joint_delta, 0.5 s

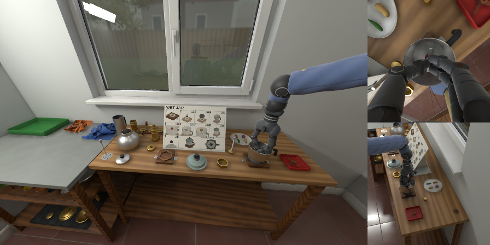R joints -22 126 11 117 -62 22 -71, 601 -544 106, -1 0 -100, -91 -41 1, 0, tips 0 -8 175, 15 7 176, -15 11 178. Torso joints 524. Base. Camera 143 -23 576, 86 -15 -49, -17 -98 0

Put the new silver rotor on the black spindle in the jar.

R490497499501507491502500t500505498i500498499m500493497 B500500500
